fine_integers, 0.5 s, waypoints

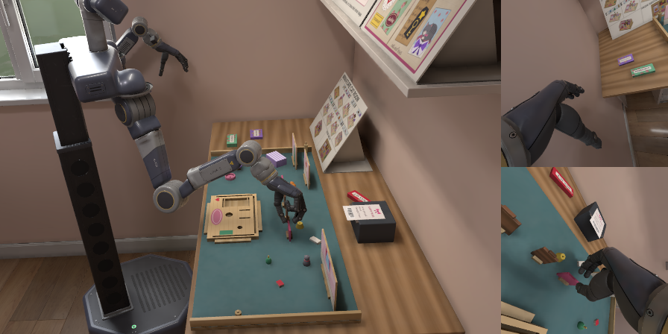R 419 -587 878, -16 -34 -93, 91 -41 0, 17, tips 15 31 124, 23 62 125, 6 62 125, -10 40 66, -22 39 59. L 367 367 1091, 0 0 -100, -100 0 0, 96, tips 15 12 123, 21 -106 124, 4 -106 125, -13 -107 122, -28 -104 102. Base. Camera -133 -1566 1697, 35 80 -49, 90 -42 -4
41895,-58709,87770,24307,15766,-4760,1661,1525,3075,12418,2333,6247,12497,596,6225,12481,-997,3991,6584,-2171,3915,5926,36707,36713,109068,22194,-22194,-14,9600,1508,1205,12307,2107,-10568,12423,401,-10621,12530,-1251,-10689,12155,-2811,-10438,10221,0,0,0

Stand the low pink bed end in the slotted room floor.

41855,-58730,85047,24224,15859,-4740,1705,1532,3038,12411,2334,6265,12503,595,6242,12488,-1006,4019,6580,-2134,3890,5956,36672,36621,109111,22189,-22186,-3,9600,1507,1204,12307,2107,-10568,12423,401,-10621,12530,-1251,-10689,12155,-2811,-10438,10221,-7,-7,0
